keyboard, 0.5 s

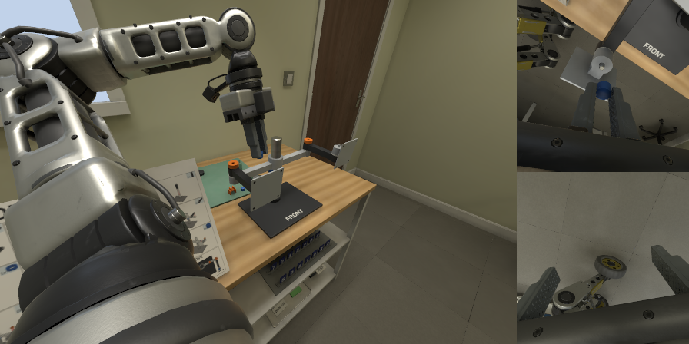R 335 508 -465, 0 100 0, -42 0 -91, 110. L 2 147 349, 20 97 -14, 56 0 83, 17. Base. Head 55 30. Camera 1225, 0 50 87, 100 0 0

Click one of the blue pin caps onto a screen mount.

L> d16 f2 s15 e2 x17
